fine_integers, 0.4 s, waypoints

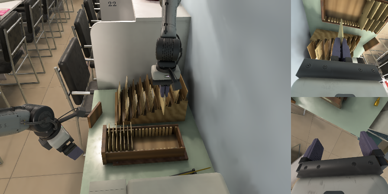R 276 11 197, 2 39 -92, 100 -5 0, 94. L 365 370 278, -1 0 -100, -63 -78 1, 3. Base. Camera 800 -163 780, -56 56 -61, 70 71 1
27566,1079,19730,-20598,-19507,-4116,9400,36501,36986,27834,29610,-10410,-132,273,0,0,0

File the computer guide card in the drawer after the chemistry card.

27565,1084,19739,-20595,-19503,-4117,9400,34725,28596,23016,29590,-10419,-121,34,-1,-13,1
